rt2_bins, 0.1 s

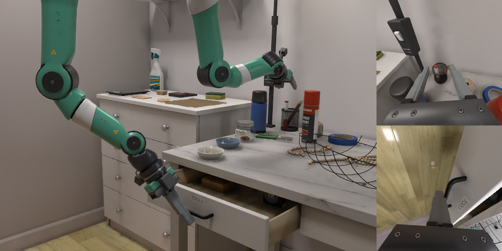R 185 12 594, 43 41 -80, -12 91 40, 0. L -55 683 879, -37 84 -41, 91 41 0, 52. Base. Camera 914 -551 1030, -78 60 -20, 61 79 0

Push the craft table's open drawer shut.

0 125 144 128 128 128 128 255 128 128 128 128 128 128 89 128 128 128
